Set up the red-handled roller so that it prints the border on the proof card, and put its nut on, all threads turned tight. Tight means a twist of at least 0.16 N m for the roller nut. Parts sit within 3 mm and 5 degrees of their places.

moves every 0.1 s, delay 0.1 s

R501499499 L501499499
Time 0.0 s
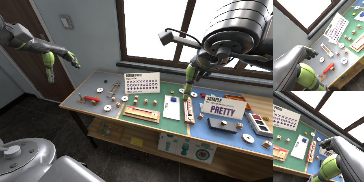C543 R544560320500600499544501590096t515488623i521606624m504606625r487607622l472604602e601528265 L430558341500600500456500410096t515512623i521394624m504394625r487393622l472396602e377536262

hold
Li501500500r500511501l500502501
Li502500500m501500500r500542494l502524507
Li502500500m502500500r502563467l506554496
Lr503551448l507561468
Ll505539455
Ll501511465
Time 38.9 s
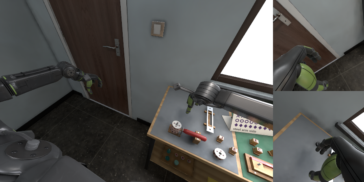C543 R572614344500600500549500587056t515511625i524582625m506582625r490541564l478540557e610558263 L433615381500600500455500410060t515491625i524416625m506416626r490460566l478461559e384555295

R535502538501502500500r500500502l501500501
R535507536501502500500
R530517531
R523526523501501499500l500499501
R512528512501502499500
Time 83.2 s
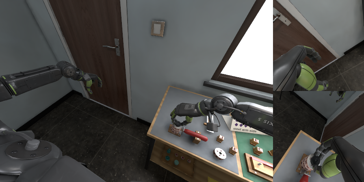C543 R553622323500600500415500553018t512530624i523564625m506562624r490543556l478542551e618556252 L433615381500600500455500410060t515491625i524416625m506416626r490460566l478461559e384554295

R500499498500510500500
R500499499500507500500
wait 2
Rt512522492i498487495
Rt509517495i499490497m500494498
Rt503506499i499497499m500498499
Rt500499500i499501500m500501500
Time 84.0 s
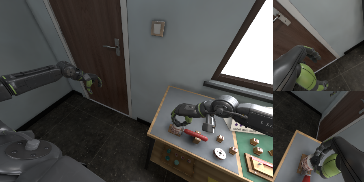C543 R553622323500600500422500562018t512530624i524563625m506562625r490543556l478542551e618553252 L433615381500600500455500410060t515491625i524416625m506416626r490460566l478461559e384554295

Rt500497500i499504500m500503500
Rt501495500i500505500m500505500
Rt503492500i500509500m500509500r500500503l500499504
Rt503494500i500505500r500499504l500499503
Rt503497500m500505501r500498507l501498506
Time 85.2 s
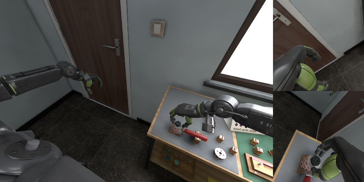C543 R553622323500600500422500563037t515521624i523572625m506573626r490541564l478540558e618553252 L433615381500600500455500410060t515491625i524416625m506416626r490460566l478461559e384554295

R500477498
R499463496r500499501l500499501
R497455491
R492455482
R488461475
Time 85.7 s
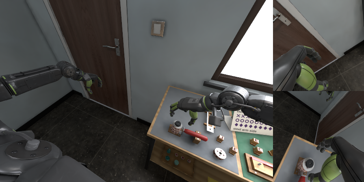C543 R552608321500600500422500563070t515504624i523589625m507589626r490540566l478539560e619546249 L433615381500600500455500410060t515491625i524416625m506416626r490460566l478461559e384554295

R489471476e500469488
R492481482e495463491
R496491490e495475495
Re498492499
hold
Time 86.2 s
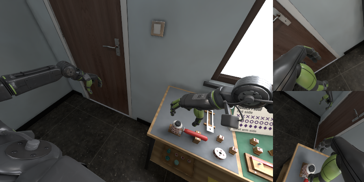C543 R548594312500600500422500563070t515504624i523589625m507589626r490540566l478539560e619531244 L433615381501600500455500410060t515491625i524416625m506416626r490460566l478461559e384554295

R501499499
R501499499501499500500t500507500i500493500m499494500
R501501501501493500500t500514500i500487500m499488500
R503505504500487500500i500487500m500488500
R504507507500484500500t500504500i500499500m500499499
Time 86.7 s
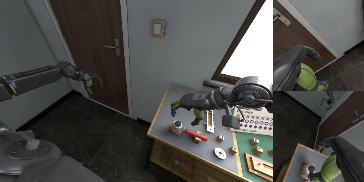C543 R548595312500600501418500557053t515513624i523580625m506581626r490540566l478539560e619535245 L433615381500600500455500410060t515491625i524416625m506416626r490460566l478461559e384554295

R505507508500482500500t501510499i500496500m500496499r500501498l501500498
R504506507500482500500t501500500i500499500m500498500r500501500l501500500
R503506506500482500500t501509499i500493499m500492499r500500499l501500499
R504506506500481500500t500498500i500499500m500498500r500500501l500500501
R504507506500481500500t500506500i500497500m500498500l500501500
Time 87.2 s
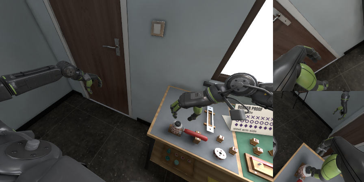C543 R550599316500600500404500527037t516521624i523574625m506574625r490540565l479539559e617544252 L433615381500600500455500410060t515491625i524416625m506416626r490460566l478461559e384554295

R504507506500482500500t499496501i500502501m500502501r500500501l500500501
R504508505500482500500
R503508505501482500500
R503509505501482500500
R503509504500482499500
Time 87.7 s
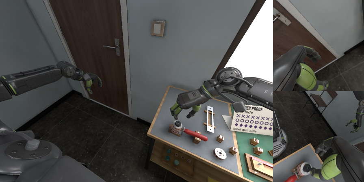C543 R551604320499600501400499493042t515518625i523575626m506575625r490540566l479539560e611551261 L433615381500600500455500410060t515491625i524416625m506416626r490460566l478461559e384554295

R502509503500482499500
R502509502500482500500
R502510502500482500500
R502510501500482500500
R501511501500483500500
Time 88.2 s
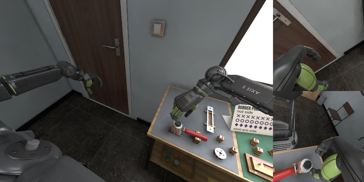C543 R552609322499600500407499463042t515518625i523575626m506575625r490540566l479539560e605554267 L433615381500600500455500410060t515491625i524416625m506416626r490460566l478461559e384554295

R501514500500489499500
R501516499500495499500
R501509499
R500502499
hold
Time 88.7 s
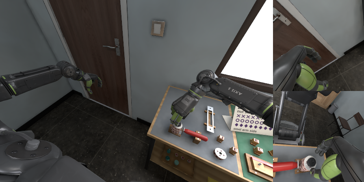C543 R553616323500600500415500447042t515518625i523575626m506575625r490540566l479539560e600558271 L433615381500600500455500410060t515491625i524416625m506416626r490460566l478461559e384554295

R500499498
R500500498t500504500i500496500m500496500
R501505498t500508499i500496499m500497499r500500499l500500499
R500511498t500504500i500497500m500497500r500499500l501500500
R500513498t501508498i500495499m500496499r500500499l500500499
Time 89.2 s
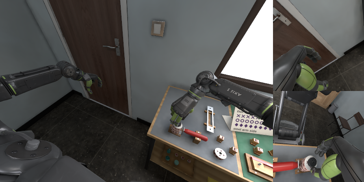C543 R553618323500600500415500447034t515523624i523572625m506572625r490540566l478539559e600559271 L433615381500600500455500410060t515491625i524416625m506416626r490460566l478461559e384554295

R500512499t500499500i501500500m500501500r500500501l500500501
R500507499m500500501
Rt500496501m500501501
Ri500501500l501500500
Rt500499500
Rt500505500i499496500m500494499
